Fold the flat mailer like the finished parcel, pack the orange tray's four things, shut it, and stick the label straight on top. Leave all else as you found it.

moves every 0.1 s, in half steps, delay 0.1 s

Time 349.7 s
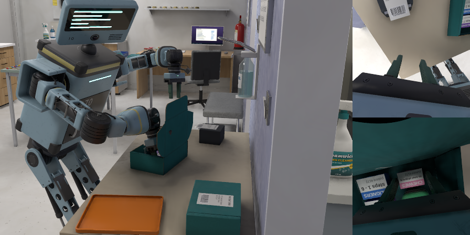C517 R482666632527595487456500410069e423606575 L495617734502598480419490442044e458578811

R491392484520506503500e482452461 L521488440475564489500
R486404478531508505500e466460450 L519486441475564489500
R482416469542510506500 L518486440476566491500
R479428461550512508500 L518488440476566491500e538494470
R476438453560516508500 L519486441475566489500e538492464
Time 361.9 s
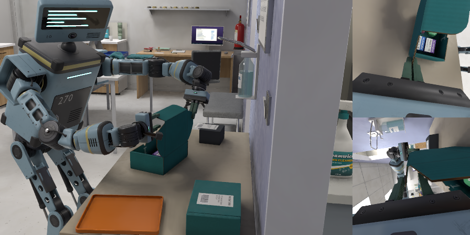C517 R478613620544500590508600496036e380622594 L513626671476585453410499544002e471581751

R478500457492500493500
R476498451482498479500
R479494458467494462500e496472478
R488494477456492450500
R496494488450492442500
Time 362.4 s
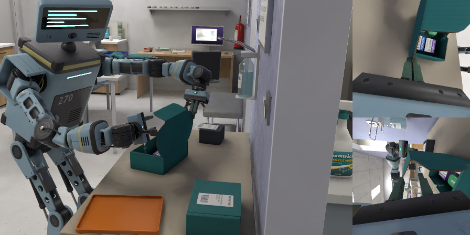C517 R472612610543509590534590475036e378617589 L513626671476585453410499544002e471581751

R500494493446492440500
R500492490446492440500
R500492490448492439500
R502494489448492439500e484496485
R501492487448494439500
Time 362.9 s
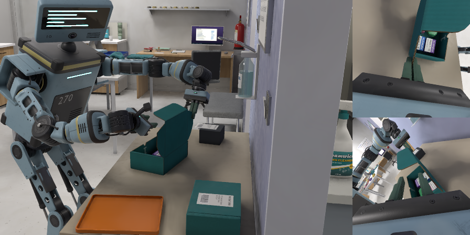C517 R472610607547528584576535446036e376615586 L513626671476585453410499544002e471581751

R501490487446492440500
R502490489446492440500
R503490488447492442500
R502492486451494447500
R503494488454494462500
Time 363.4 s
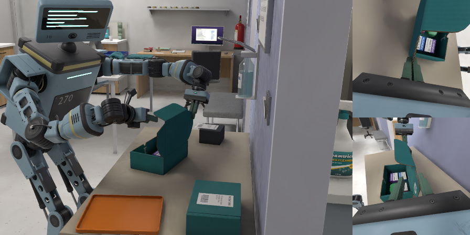C517 R473608604560536571579462452036e371617584 L513626671476585453410499544002e471581751

R505498486461496481500
R508504484468498504500
R508512484475502526500
R508516484483510547500
R508520484487514564500
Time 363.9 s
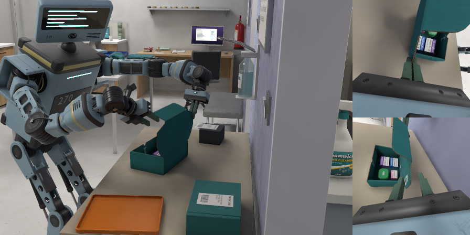C517 R475610600554561558584459464036e376607582 L513626671476585453410499544002e471581751

R509524488491514566500
R508528494493512558500
R507534502493510545500
R508538511496508528500
R511544519498504514500
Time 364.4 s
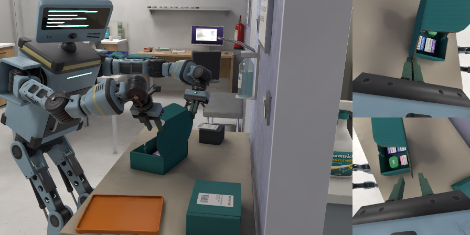C517 R477618599524584548590499456036e392593591 L513626671476585453410499544002e471581751

R513548525499500506500
R511538522
R505518511
hold
hold
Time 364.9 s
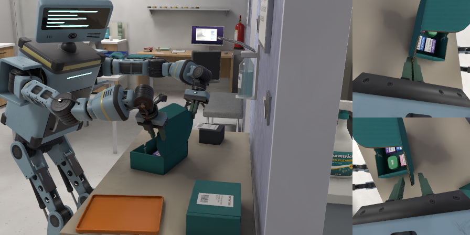C517 R479626603522585548590501456036e394596594 L513626671476585453410499544002e471581751

hold
R500500500500500500464
hold
hold
hold
hold
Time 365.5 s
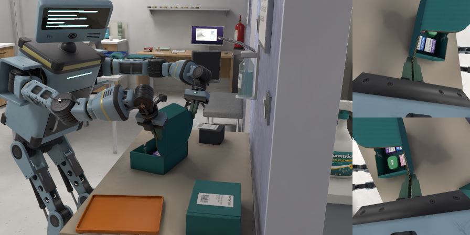C517 R479626603522585548590501456002e394596594 L513626671476585453410499544002e471581751

hold
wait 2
R494498505500522500500e470518472 L492500503500478500500
R487498509500544500500 L484500505502456499500
R481498514499554498500 L476500505502448499500
R482498516499558498500 L475500503500444500500
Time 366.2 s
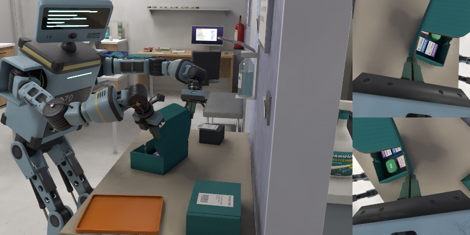C517 R477626605535585540575501433002e384603587 L510626672490585448402500519002e471579764

R486498518500560500500 L476502501500440500500e495470551
R490498520500560500500 L474500499500440500500
R491498522500560500500 L476500498501440502500
R491500522500558500500 L478500494501440502500
R495500521500558500500 L480500490503442500500
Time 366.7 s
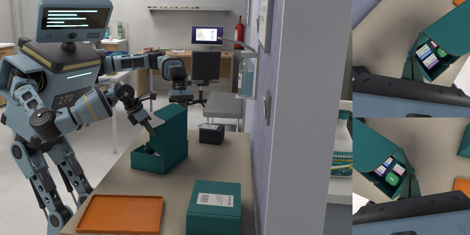C517 R473626610551585514527500404002e376609583 L504626672520584450407500462002e470571772

R498500521500560500500 L479500488503442500500
R499500523500560500500 L481502487500440500500e499470458
R502500523500560500500 L484502485500438500500
R504500522500558500500 L485500483500440500500
R504500522499556498500 L487500485499444498500
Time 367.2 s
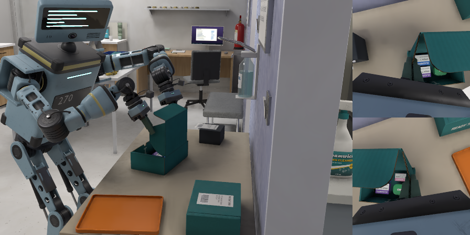C517 R473626617551584484471500404002e384611590 L498626668543585469442500418002e470565761

R497504520496546491500 L484504492496456491500
R486512515490526480500 L478512501490474480500e497494480
R477518512487510472500 L474518509486488471500
R474520512484504467500 L474520512485494466500
R474524512481502467500e458534484 L476526515484498465500
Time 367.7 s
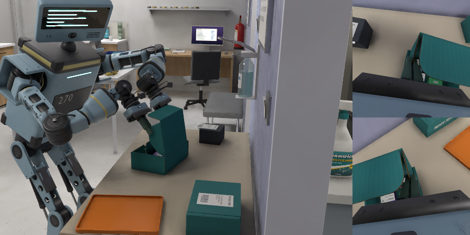C517 R470629622563570466450502413002e381618592 L492629668565570472462498408002e470566755

R475524511481502467500e459530485 L476528515484500465500
R477526509481502467500 L478528514484498465500
R479528508482502466500 L478530511484498465500
R480530507484502467500 L480534510485498466500e502552476
R484532505481502467500 L483536510484498467500e499556471
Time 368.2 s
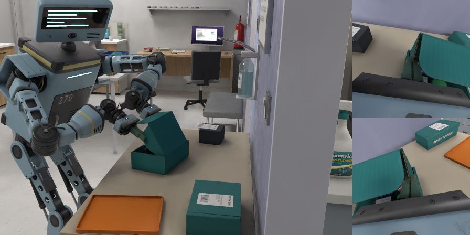C517 R463637625581540457451505413002e369628590 L486637671584540463461496408002e471578752

R486532505481502467500 L484536509484500465500e495568474
R486532505481502467500 L486538508484500465500e492588486
R491524504485502473500 L488530507487498472500e492580496
R497512502 L494516505
hold
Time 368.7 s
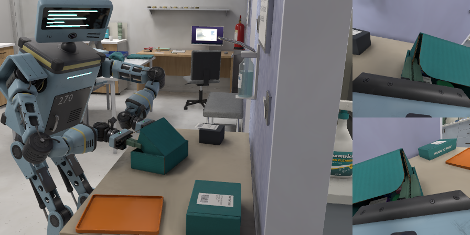C517 R461644626588512454453506412002e363635592 L483644672591512459460495409002e469595749

L500500500500500500500
hold
hold
L500502500
R499500498497502500540
R500500500499502498540
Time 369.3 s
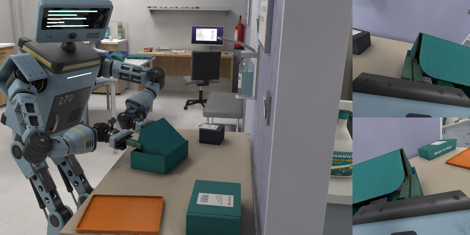C517 R461644626588512453452505412012e363635592 L484644672590513459460495409002e469595749

R501500502500500500540
R500500500500500500532
hold
hold
R498500501
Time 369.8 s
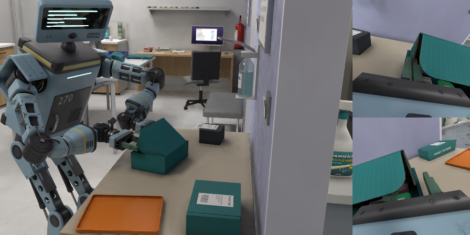C517 R461644626587512453452506412058e363635592 L483644672591513460460495409002e469595749

R488498507
R475496513500500503500
R457492516499502506500
R445490510498504511500e484498492
R445486483495506526500e487480475
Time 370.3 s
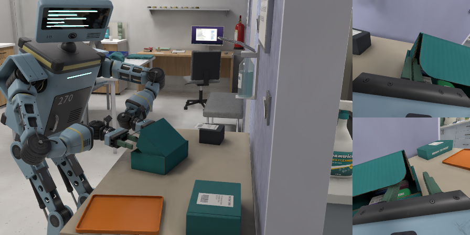C517 R452643629586516452451503413058e360636592 L483644672591513460460495409002e469595749

R452478455490506544500e492462462
R466468450489498555500e502446456
R482454461487488559500e512438459
R500444483488474561500e525436469
R513438501492462560500
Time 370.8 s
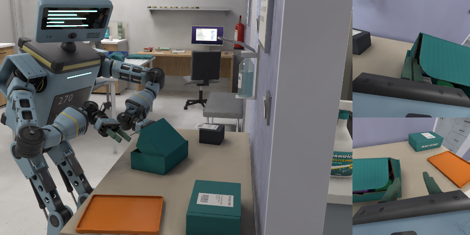C517 R444632619574550455466470411058e362621581 L483644672591513460460495409002e469595749

R521440515492456560500
R523444525491452559500
R530456540490448557500
R535472554490446554500e575432524
R542486568491442552500e579432536
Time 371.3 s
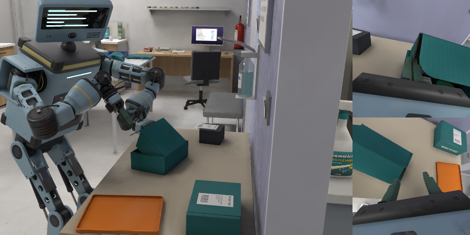C517 R452619628552582478529458414058e379602583 L483644672591513460460495409002e469595749

R548496579490440547500e580430548
R550504585490440544500e582442564
R549508583492442543500
R541516566495452534500
R533524545496466525500
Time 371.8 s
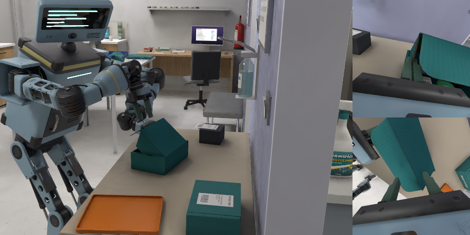C517 R464620649523597491582476448058e400588601 L484644672591513460460495408002e469595749

R522534523497480517500
R515540507500492507500
R512544496501498502500
R511542495501500502500
R506530498
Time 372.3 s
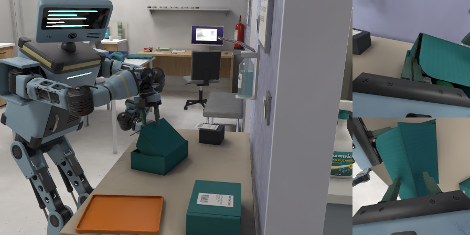C517 R469631651515599493588484456058e403592607 L483644672591513460460495409002e469595749

hold
hold
hold
L500498500499500498510
hold
hold
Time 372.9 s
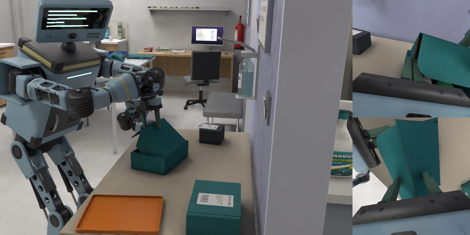C517 R469632651515599493588484456058e403593607 L484644672591513460460495408009e469595749

hold
hold
Le498510504
L485500506e497522517
L457496519e495540526
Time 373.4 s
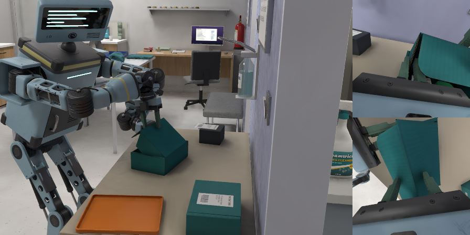C517 R469632651515599493588484456058e403593607 L482644673591512460460495409012e469597750

L445494533501502504500e495544544
L456494545505506511500e497526564
L485494551514514522500e505482588
L522502551518522539500e506436620
L546508543519526550500e497412628
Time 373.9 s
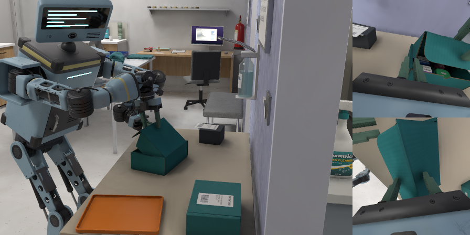C517 R469632651515599493588484456058e403593607 L476643685582532453451495413012e469597772

L548510515516522555500e493414592
L541514485513518558500e495428544
L534510472509516553500e498440514
L528508477506512545500e500450497
L524508482507510540500e502456486
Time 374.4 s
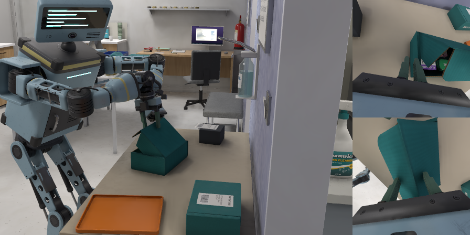C517 R469632651515599493588484456058e403593607 L487646683548570446443478421012e468578784

L521506482507510537500
L520506483506510535500
L520510483506508535500e505478469
L520510483506508532500e507506472
L514510482504508529500e506522478
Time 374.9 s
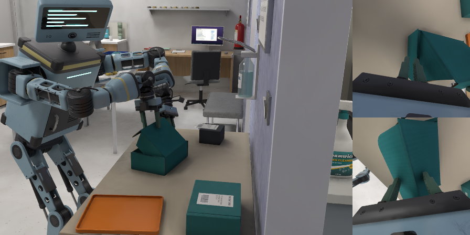C517 R469632651515599493588484456059e403593607 L493647678518583448446464424012e469571776

L502516486501506519500e505530484
L496520488e503524490
L494532495
L497520492500500500500
L496514495
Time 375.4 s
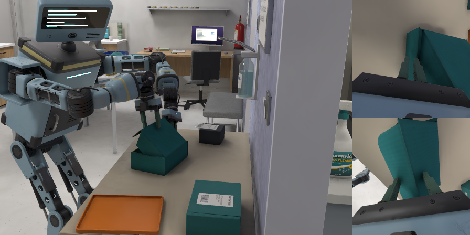C517 R469632651515599493588483456059e403593607 L493652675510585448447460425012e470577773

hold
hold
R510510493500498500500
R518520487499496498500
R521524485
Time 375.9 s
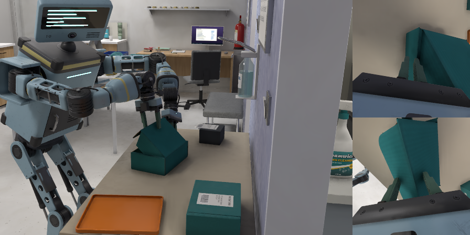C517 R471634650516598492589483458059e403593607 L493652675509584447447459425012e470577773

R521524485498498497497
R519524486497498492500
R515524489495498489500
R507528492493500483500
R499530498489500478500
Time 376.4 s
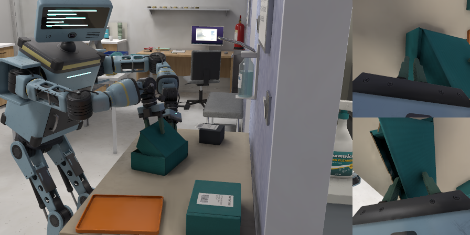C517 R474639648524596489588473460056e402596606 L493652674509584447447459426012e470577773

R496530501488500477500
R496528501491500477500
R494524502494500485503
R492520503499500498500
R490512503507500517497
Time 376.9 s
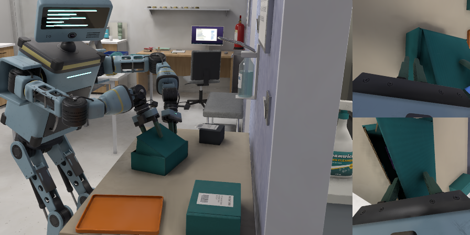C517 R472645649539590482582457462060e398601602 L493652674509584447447459426012e470577773

R485506506514500532500e511490512
R478506511517500537500e513490515
R473510515518500539500
R471516514517500537500
R472522513514498532500
